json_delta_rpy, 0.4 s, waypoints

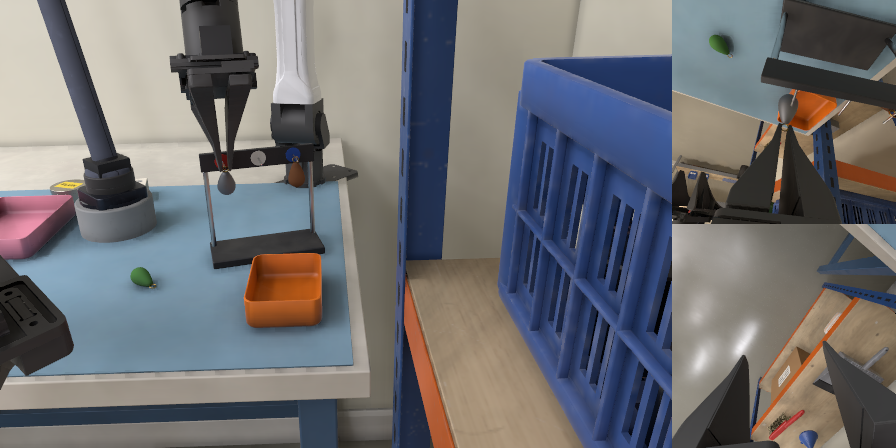R 398 -294 117, -6 6 -100, 3 100 6, 75. L 225 32 135, 34 -22 -91, 52 85 -2, 7. Camera 712 -300 314, -64 66 -41, 72 69 -2

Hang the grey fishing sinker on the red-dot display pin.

{"right": {"position": {"x": 0.0, "y": 0.2, "z": 0.0}}, "left": {"position": {"x": -3.7, "y": 3.0, "z": -1.5}, "rotation": {"roll": 0.5, "pitch": 1.0, "yaw": 0.6}, "grip": 0.02}}
